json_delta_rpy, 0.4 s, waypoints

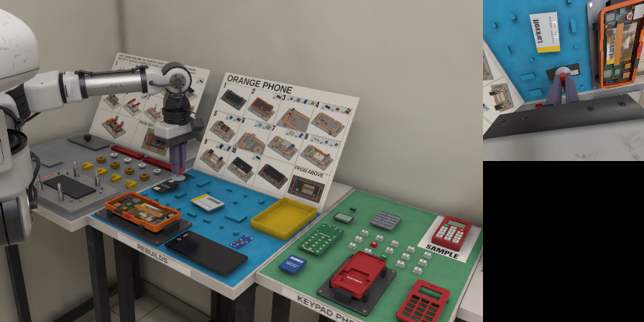R 735 94 90, 0 -1 -100, -100 0 0, 9. Base. Camera -25 -634 550, 75 53 -39, 59 -81 3

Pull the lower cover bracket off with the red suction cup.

{"arm": {"position": {"x": 18.9, "y": 10.8, "z": -44.5}, "rotation": {"roll": 0.3, "pitch": -0.4, "yaw": 0.0}, "grip": 0.00}}
